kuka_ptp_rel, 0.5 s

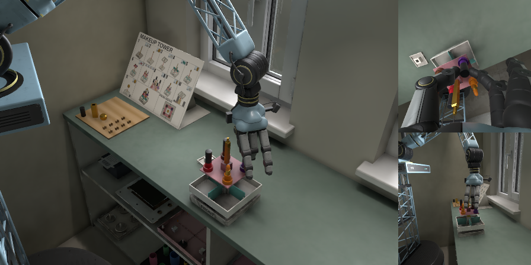R joints -10 58 -36 102 51 36 42, 701 -202 212, 1 -5 -100, -14 -99 5, 16, tips 0 -21 175, 30 99 175, 0 18 178, -30 99 175. Torso joints 710. Base. Camera 165 -1034 1009, 33 73 -59, 91 -41 0

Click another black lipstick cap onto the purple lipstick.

PTP_REL {A1 0.03, A2 0.09, A3 0.04, A4 -0.08, A5 0.03, A6 -0.02, A7 0.01}
GRIP(29.0)
SET_thumb({thumb_x 0.0, thumb_y -9.1, thumb_z 0.2})
SET_index({index_x 0.0, index_y 8.1, index_z -5.1})
SET_middle({middle_x 0.0, middle_y 10.5, middle_z -1.4})
SET_ring({ring_x 0.0, ring_y 8.2, ring_z -5.1})
